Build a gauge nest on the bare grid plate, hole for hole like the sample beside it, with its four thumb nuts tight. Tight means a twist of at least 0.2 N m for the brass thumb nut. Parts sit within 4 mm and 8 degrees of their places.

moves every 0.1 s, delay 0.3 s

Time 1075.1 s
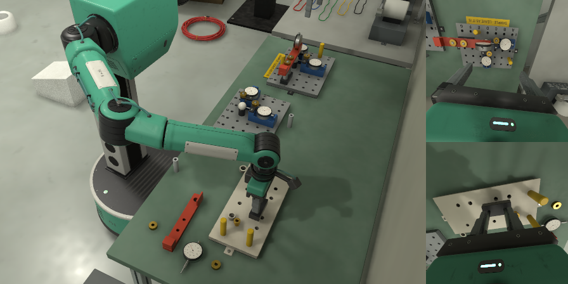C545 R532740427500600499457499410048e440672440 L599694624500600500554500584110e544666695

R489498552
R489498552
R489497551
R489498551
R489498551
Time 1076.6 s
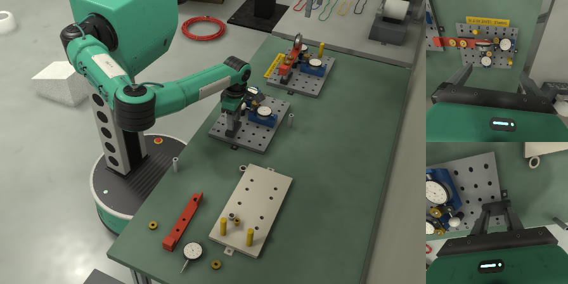C545 R517739510500600499457499410048e450666446 L599694624499600500554500584110e544665695

R498504503
hold
hold
R498497500
hold
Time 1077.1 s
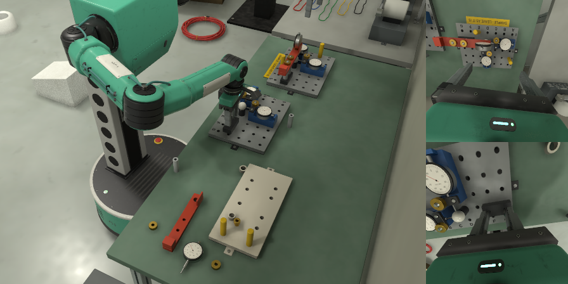C545 R516742517500600500457500410048e455668449 L599694624500600500554500584110e544666694

R499500499
R499502499
R499503499
R499502500
R499502500
R498503500
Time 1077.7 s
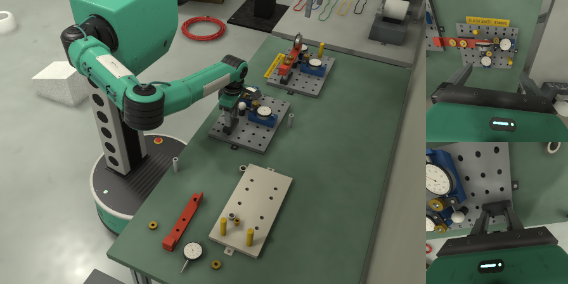C545 R516743517500600500457500410048e455669449 L599694624500600500554500584110e544666694

R498503500
R499502500
R499502500
R499502499
hold
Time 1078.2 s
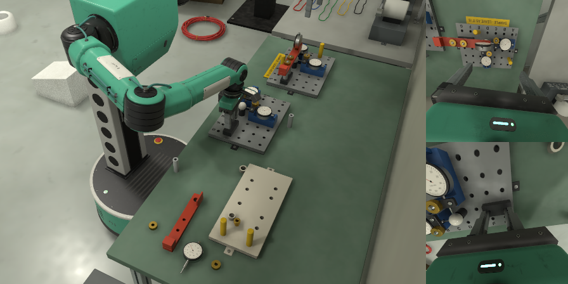C545 R516746517500600499457500410048e455670449 L599694624499600500554500584110e544666694

R498499500
hold
hold
R499500500500500500512
hold
